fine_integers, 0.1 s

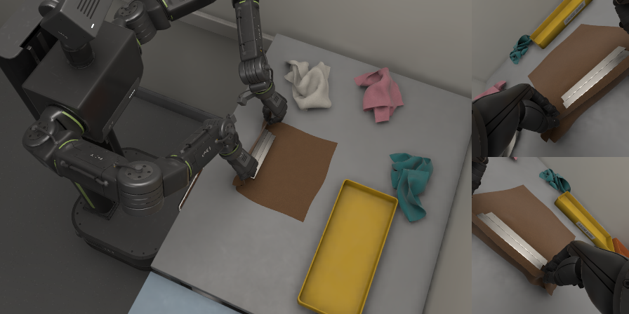R 487 20 892, -18 0 -98, 98 -2 -18, 0, tips 9 35 105, 19 42 105, 6 45 105, -8 36 47, -18 35 43. L 491 210 890, -18 0 -98, -98 2 18, 0, tips 12 -32 105, 20 -42 105, 6 -43 106, -8 -36 47, -18 -35 43. Base. Camera 739 -562 2172, -20 42 -88, 91 41 -1
48666,1992,89157,-21508,-21083,1888,0,944,3452,10526,1855,4178,10543,567,4451,10531,-821,3606,4695,-1826,3487,4289,49056,21046,89020,21041,-21464,-1890,0,1195,-3208,10498,1977,-4162,10538,632,-4254,10587,-841,-3595,4724,-1817,-3513,4300,0,0,0

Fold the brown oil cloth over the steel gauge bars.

49850,1925,88746,-21046,-20644,2710,0,1653,6780,8802,1583,2705,9852,353,3012,9699,-832,3545,4743,-1799,3489,4290,50229,21068,88694,20612,-21010,-2759,7,1625,-6411,8823,1517,-2604,9751,312,-2778,9681,-889,-3546,4669,-1786,-3515,4308,-10,-2,0
